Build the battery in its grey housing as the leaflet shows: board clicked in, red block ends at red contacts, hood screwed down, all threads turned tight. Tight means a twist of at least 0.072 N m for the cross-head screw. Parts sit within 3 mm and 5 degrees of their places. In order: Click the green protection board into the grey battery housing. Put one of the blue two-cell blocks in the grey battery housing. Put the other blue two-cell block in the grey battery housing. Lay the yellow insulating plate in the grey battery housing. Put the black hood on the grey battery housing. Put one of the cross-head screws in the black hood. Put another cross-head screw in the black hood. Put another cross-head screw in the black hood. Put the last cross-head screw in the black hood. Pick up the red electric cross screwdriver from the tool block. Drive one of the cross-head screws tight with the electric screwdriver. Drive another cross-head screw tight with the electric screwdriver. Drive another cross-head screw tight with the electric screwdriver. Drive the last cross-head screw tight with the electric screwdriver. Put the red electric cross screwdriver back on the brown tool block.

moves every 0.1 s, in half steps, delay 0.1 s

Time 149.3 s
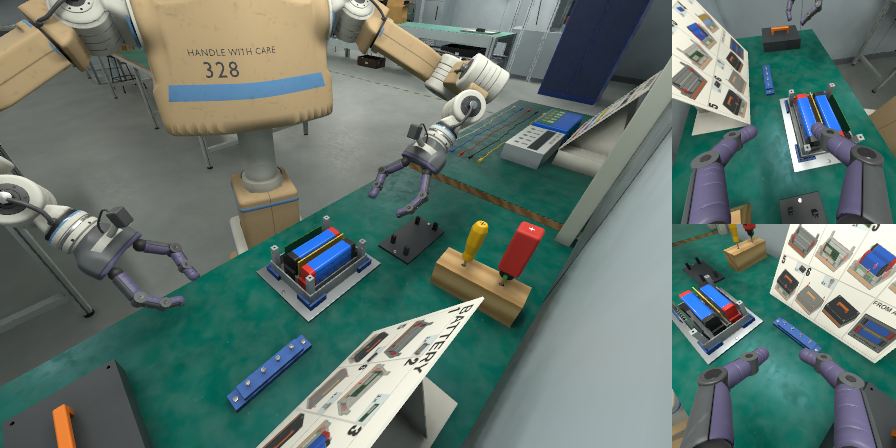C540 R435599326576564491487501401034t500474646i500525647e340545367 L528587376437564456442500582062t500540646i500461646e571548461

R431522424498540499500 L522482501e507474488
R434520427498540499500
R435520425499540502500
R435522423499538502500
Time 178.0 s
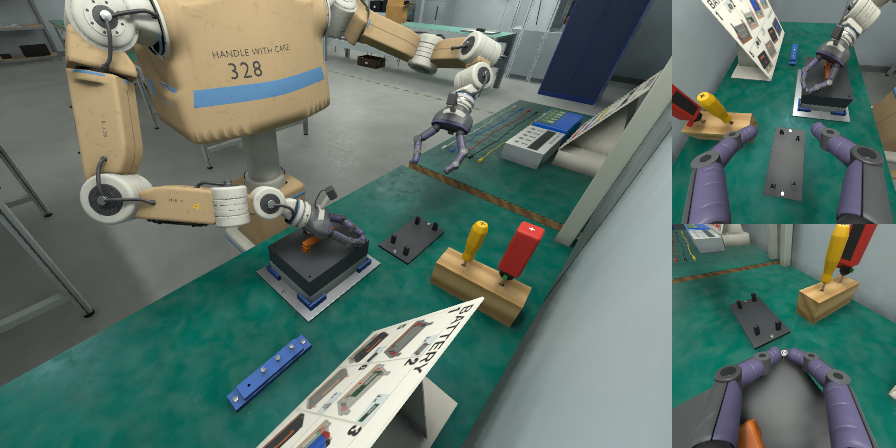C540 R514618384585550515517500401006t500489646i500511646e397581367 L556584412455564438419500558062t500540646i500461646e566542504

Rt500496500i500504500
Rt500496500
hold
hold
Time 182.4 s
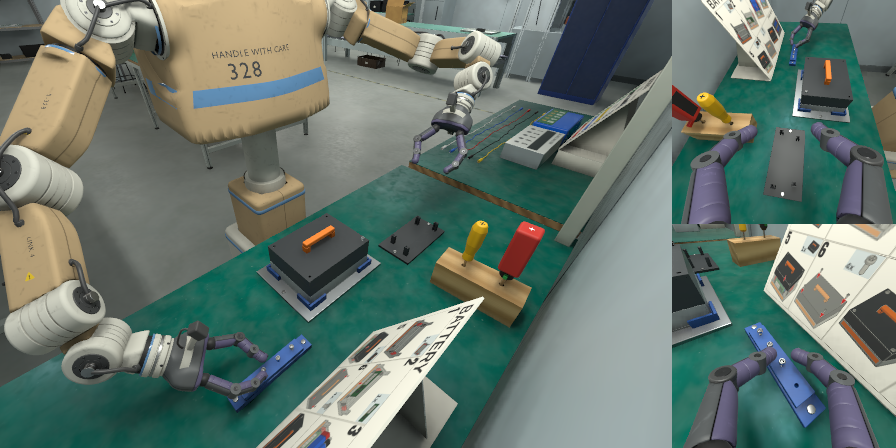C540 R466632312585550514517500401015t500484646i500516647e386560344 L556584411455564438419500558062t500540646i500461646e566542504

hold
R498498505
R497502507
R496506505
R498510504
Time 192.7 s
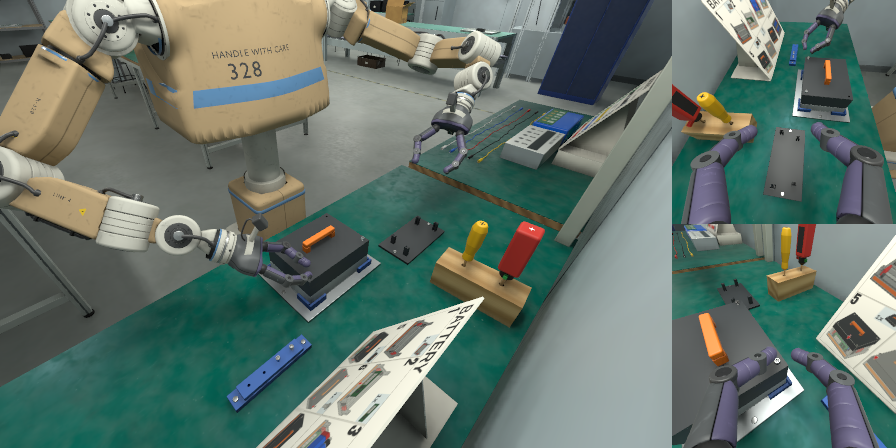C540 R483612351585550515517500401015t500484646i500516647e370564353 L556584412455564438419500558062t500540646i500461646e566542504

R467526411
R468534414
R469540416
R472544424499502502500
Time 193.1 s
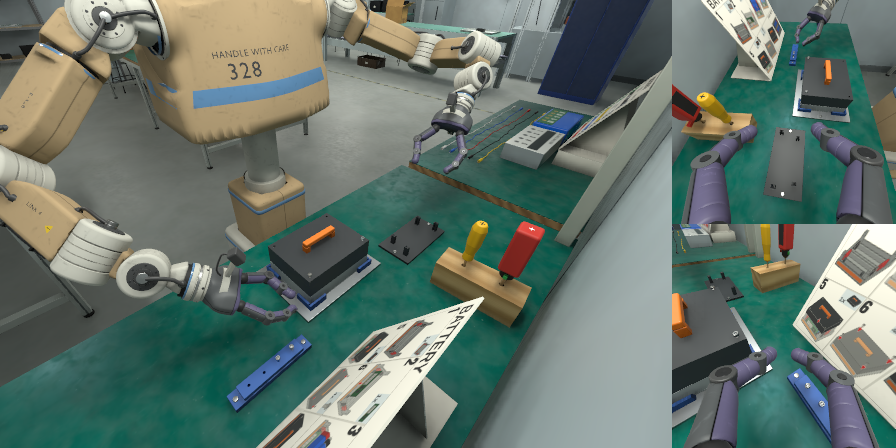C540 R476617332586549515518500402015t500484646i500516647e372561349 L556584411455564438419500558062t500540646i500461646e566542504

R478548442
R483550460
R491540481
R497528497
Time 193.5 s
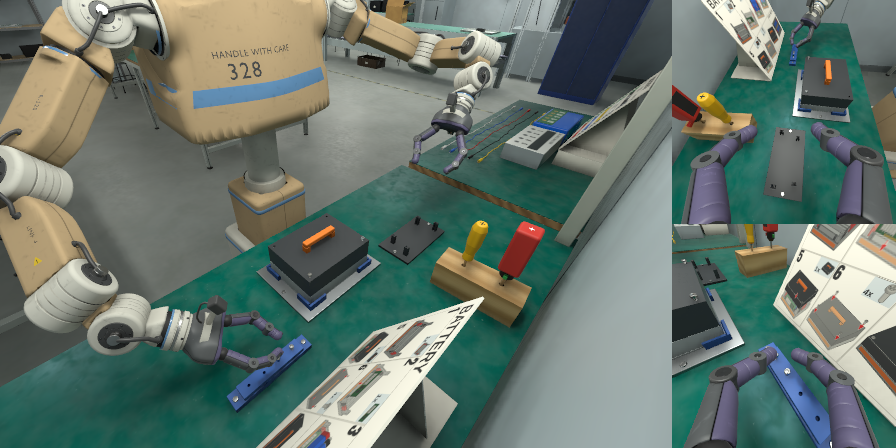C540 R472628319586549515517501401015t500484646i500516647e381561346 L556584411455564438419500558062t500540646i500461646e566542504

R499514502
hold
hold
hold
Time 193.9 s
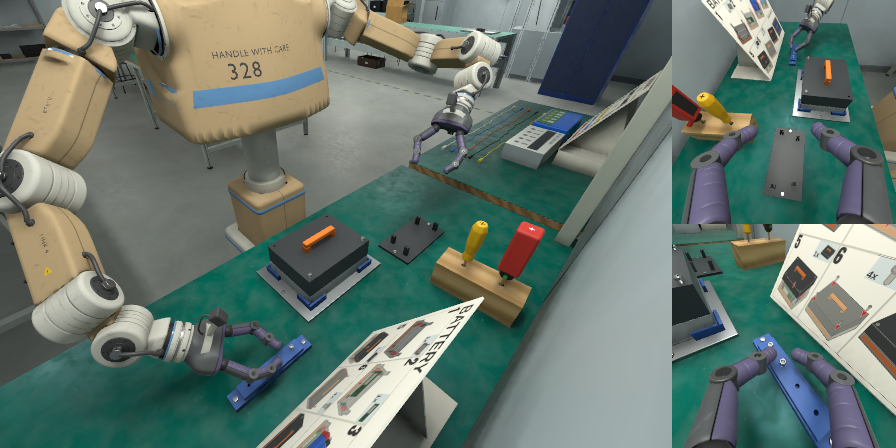C540 R471632318585550515517500401015t500484646i500516647e385563346 L556584411455564438419500558062t500540646i500461646e566542504

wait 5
R497500503498500499500
R496504505
R497506503
R498510504
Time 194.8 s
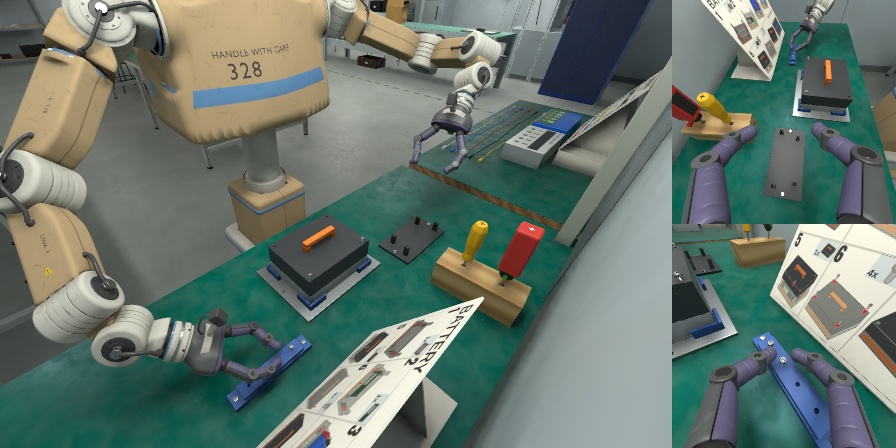C540 R471633318585550514517500401015t500484646i500516647e385563346 L556584411455564438419500558062t500540646i500461646e566542504

R499512502
R497510501
R499504502
hold
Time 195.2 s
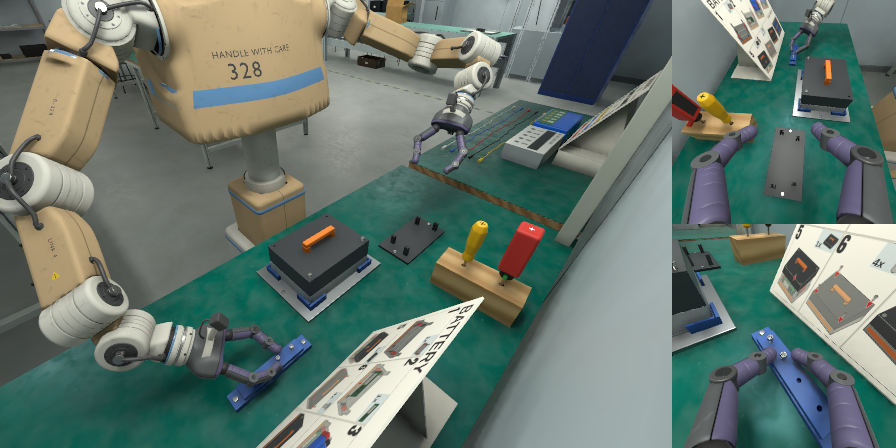C540 R471636318585550514517500401015t500484646i500516647e387564347 L556584411455564438419500558062t500540646i500461646e566542504

hold
Rt500506500i500494500
hold
Rt500506500i500494500
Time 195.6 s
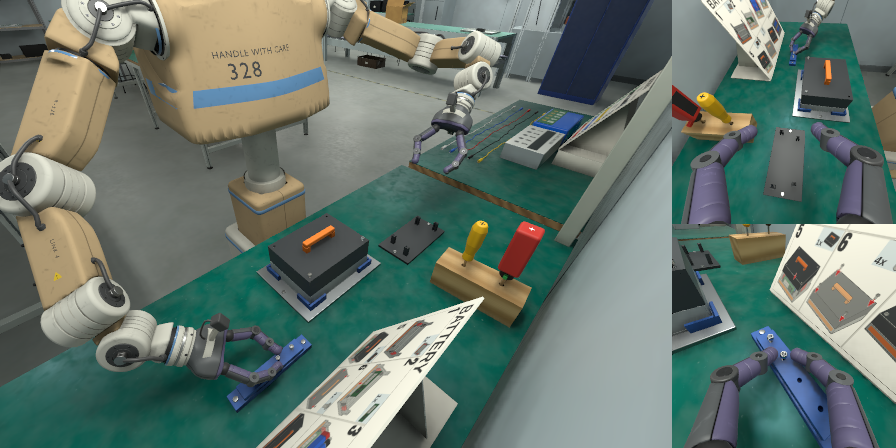C540 R471636318585550514517500401010t500487646i500514647e388564347 L556584411455564438419500558062t500540646i500461646e566542504

Rt500506500i500494500
Rt500503498i500496498
Ri500495497
Rt500502498i500496497
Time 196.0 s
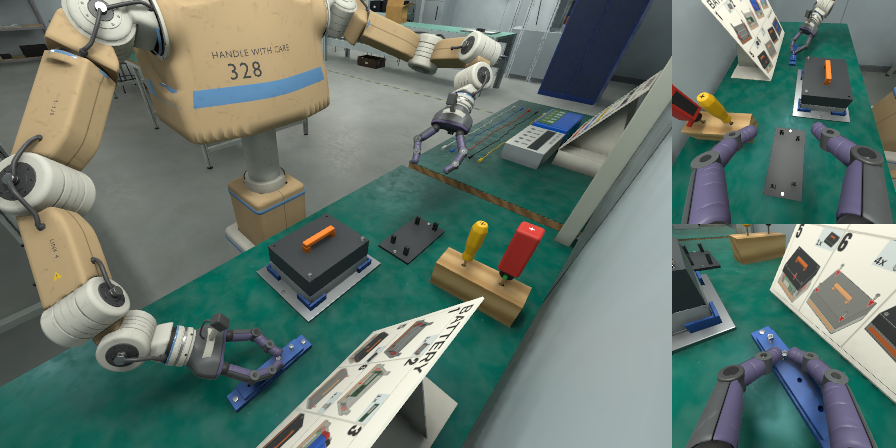C540 R471636318585550514517500401005t500489647i500511648e387564347 L556584411455564438419500558062t500540646i500461646e566542504

hold
hold
hold
hold
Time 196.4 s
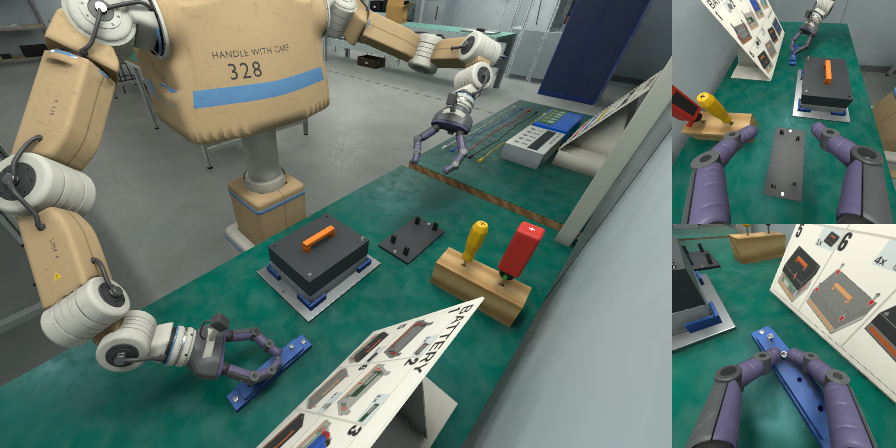C540 R471636318585550514517500401005t500489646i500511646e387564347 L556584411455564438419500558062t500540646i500461646e566542504

hold
R500498504
hold
R498496504
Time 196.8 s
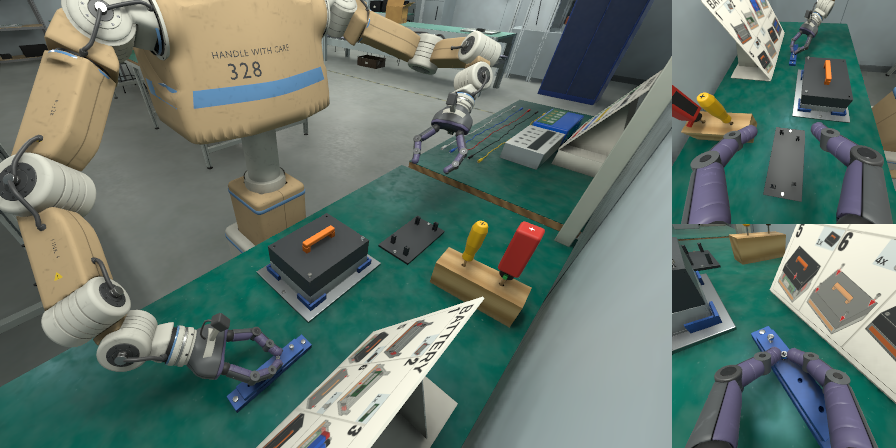C540 R471637318585550514517500401005t500489646i500511646e388564347 L556584411455564438419500558062t500540646i500461646e566542504

hold
hold
R499492502
R499488502
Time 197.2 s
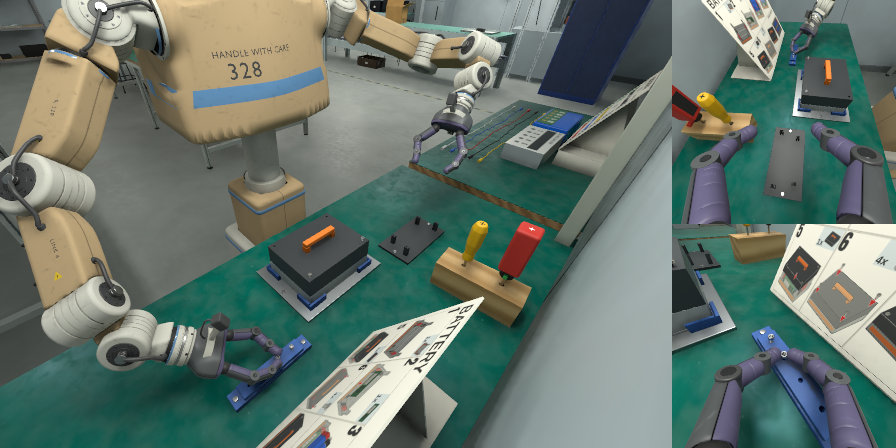C540 R471636318585550514517500401005t500489646i500511646e387564347 L556584411455564438419500558062t500540646i500461646e566542504

R499484502
R499480502
R499478502
R498478504
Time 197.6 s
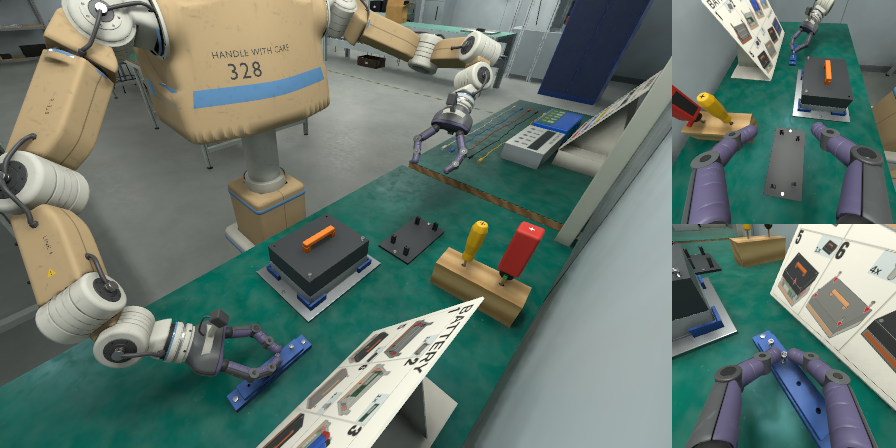C540 R471634318585550514517500401005t500489646i500511646e385563347 L556584411455564438419500558062t500540646i500461646e566542504

R498470504501498498500
R498454505
R501430512500496500500e463472490
R503412519500494500500e457464488
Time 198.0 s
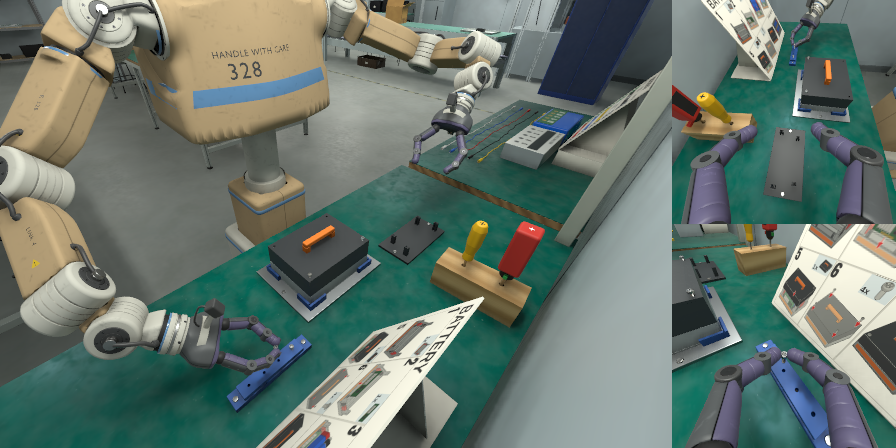C540 R471626319585550515518500402005t500489646i500511646e381561346 L556584411455564438419500558062t500540646i500461646e566542504

R506408536501494498500e459468493
R510410552501492498500
R514420567501492498500
R519436581500492500500
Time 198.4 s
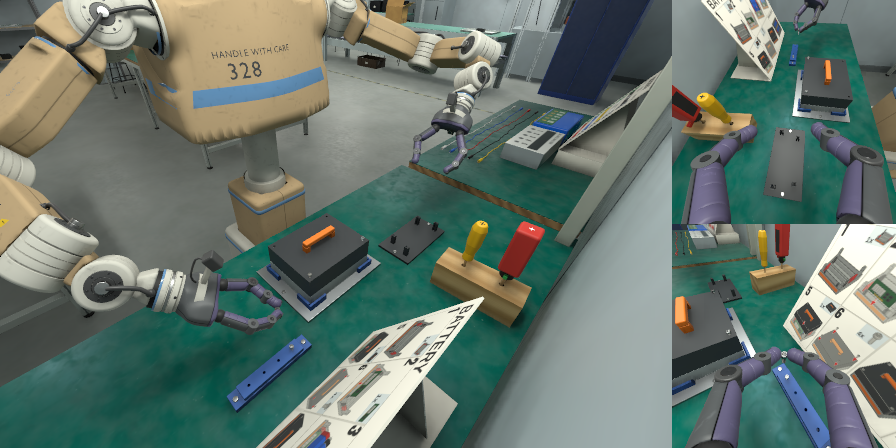C540 R473607327585550519522499402005t500489646i500511646e370554345 L556584411455564438419500558062t500540646i500461646e566542504

R521450592501492498500
R522464599501492498500
R522478599501492498500
R522486599501492498500
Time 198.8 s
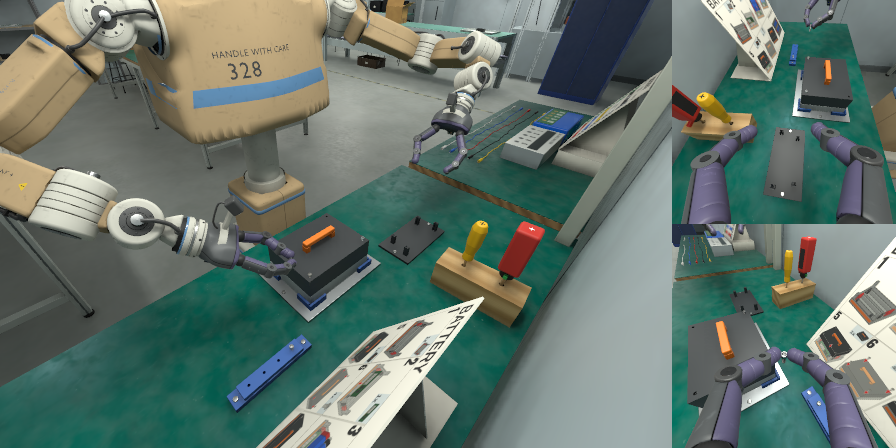C540 R478598347584550523527499404005t500489646i500511646e366553346 L556584411455564438419500558062t500540646i500461646e566542504

R523492602500492500500
R522496604500494500500
R522498604501494498500
R521498601501492498500
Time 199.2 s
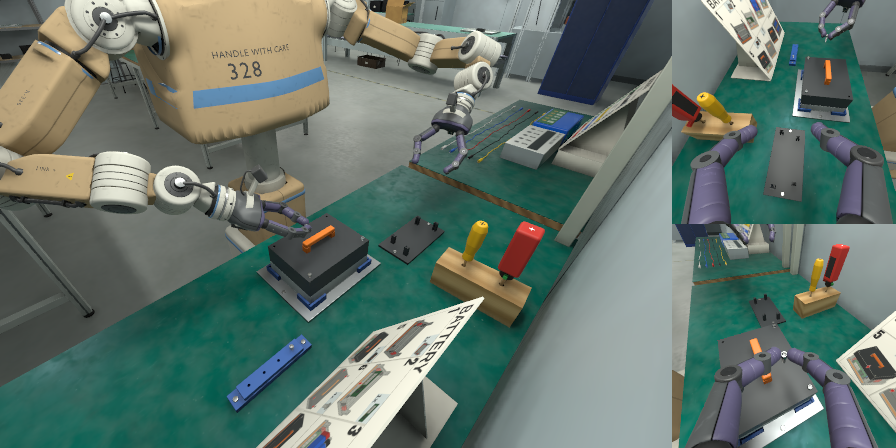C540 R483597370582550527531499405005t500489646i500511646e369559350 L556584411455564438419500558062t500540646i500461646e566542504

R522498599500492500500
R522502599500492500500
R520516598500494500500e541546536
R518530593500494500500
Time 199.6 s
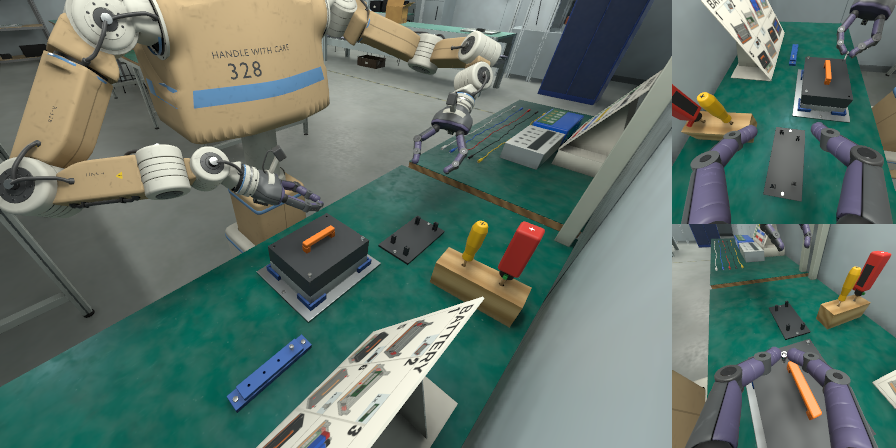C540 R488597392581549532537499407005t500489646i500511646e376569355 L556584411455564438419500558062t500540646i500461646e566542504

R514550572500494500500
R509562550500494500500
R503558528
R500542509498498499500
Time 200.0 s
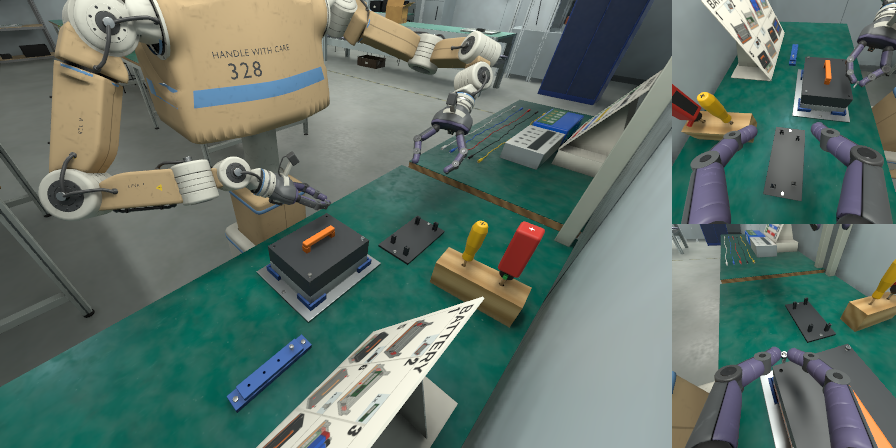C540 R492609406579550535541500409005t500489646i500511646e381579366 L556584412455564438419500558062t500540646i500461646e566542504

R497526503
R497516501
hold
hold
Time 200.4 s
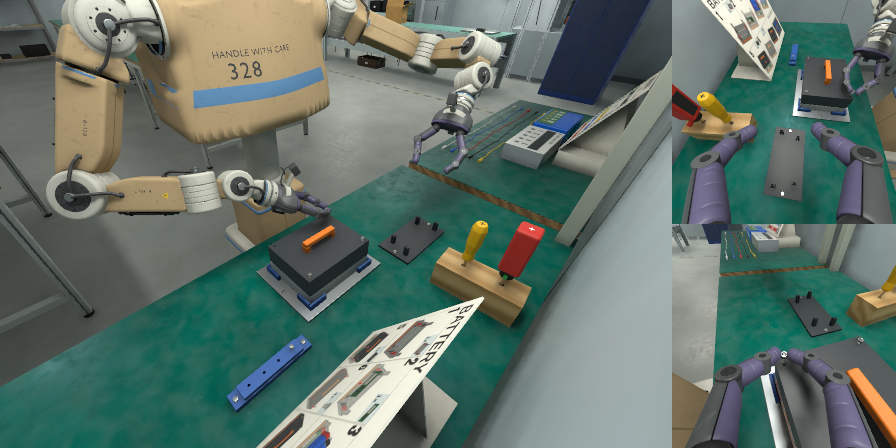C540 R492615407579550536542499409005t500489646i500511646e381580369 L556584412455564438419500558062t500540646i500461646e566542504

hold
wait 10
R496498498
hold
R496498500
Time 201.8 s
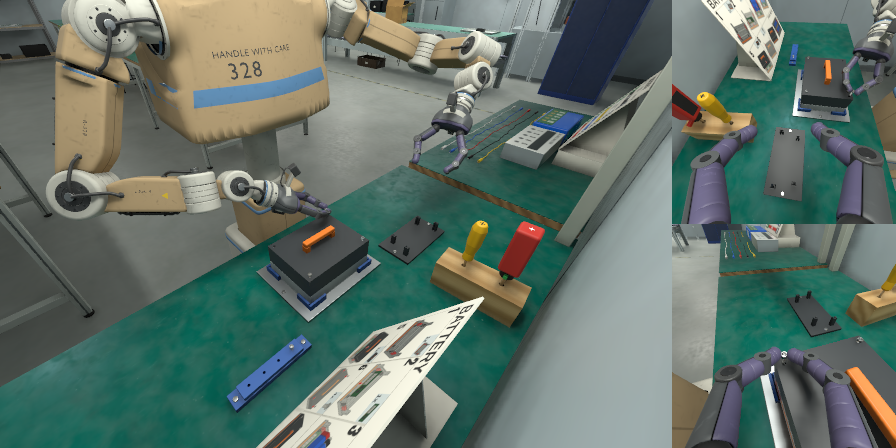C540 R492615406579550535541499409005t500489646i500511646e381580369 L556584412455564438419500558062t500540646i500461646e566542504

hold
hold
hold
R500500500
hold
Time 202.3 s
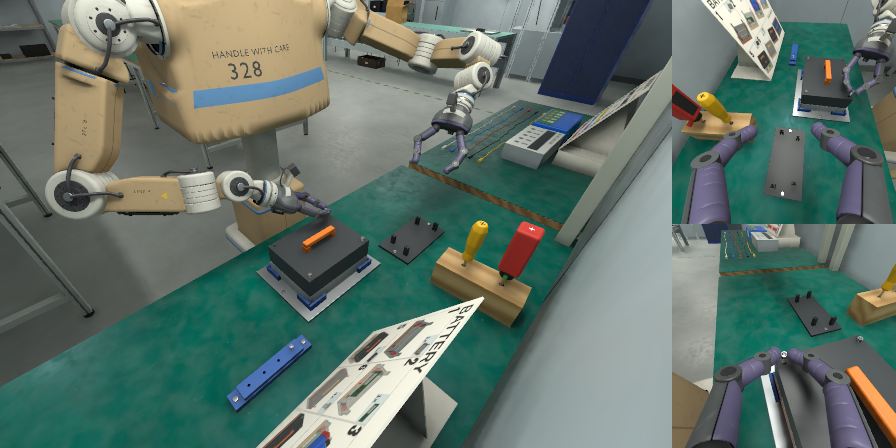C540 R491615406579550535541499409005t500489646i500511646e380580369 L556584412455564438419500558062t500540646i500461646e566542504

hold
R497500501
R497504501
R497506501
R497504501
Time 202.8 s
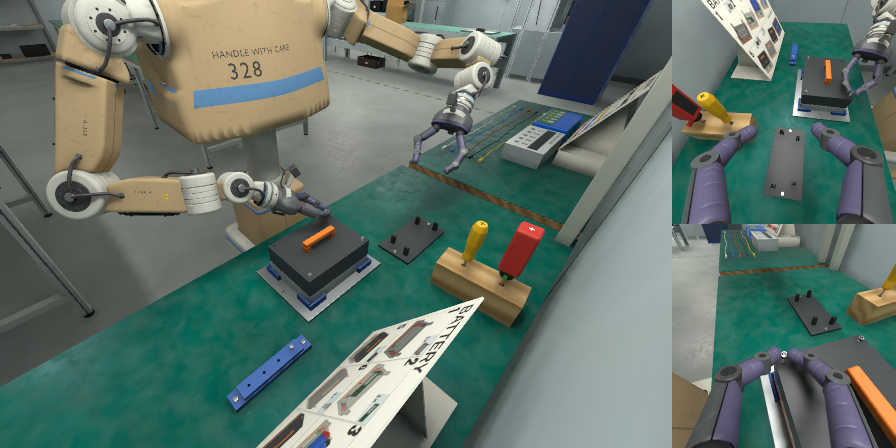C540 R492616406579550535541499409005t500489646i500511646e381580370 L556584412455564438419500558062t500540646i500461646e566542504

hold
hold
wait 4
R497500501
hold
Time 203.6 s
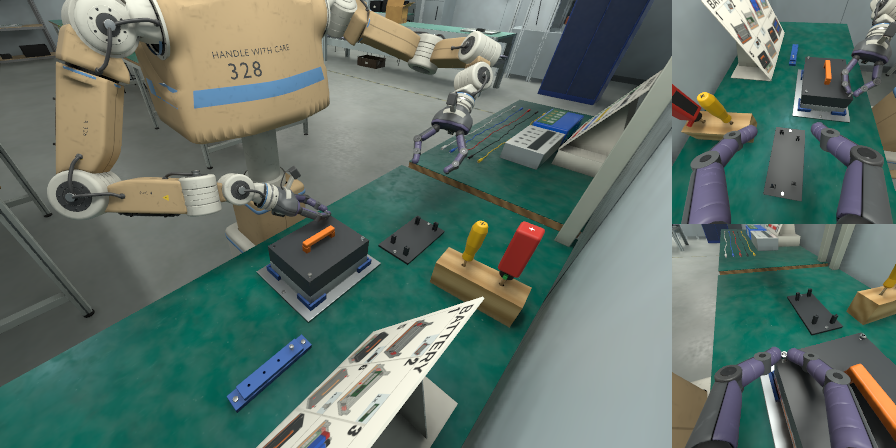C540 R492617406579550535541499409005t500489646i500511646e381581370 L556584412455564438419500558062t500540646i500461646e566542504

R497502501
hold
R497502501
hold
